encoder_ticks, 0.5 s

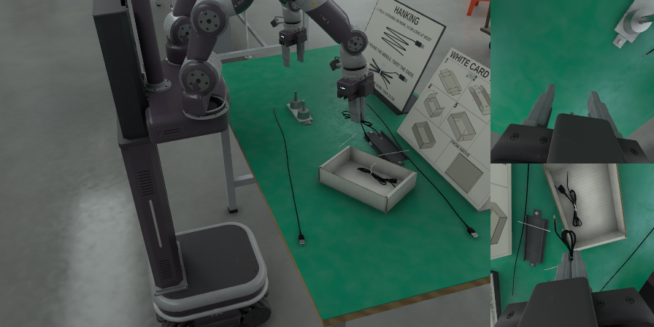R joints 17 16 29 89 -2 39 50, 463 -318 167, 9 -5 -99, -91 -41 -7, 6. L joints 9 26 25 91 0 37 -78, 468 250 112, 1 0 -100, -94 -35 -1, 56. Torso joints 694. Base. Camera -77 -1397 838, 16 81 -56, 97 -24 -7
2244,2233,2381,3066,2028,2491,2618,6,2146,2348,2337,3082,2050,2465,1159,56,694,0,0,2048

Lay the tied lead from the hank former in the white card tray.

2391,2410,2343,2905,2056,2512,2367,0,2146,2349,2337,3082,2049,2466,1160,56,694,0,0,2048
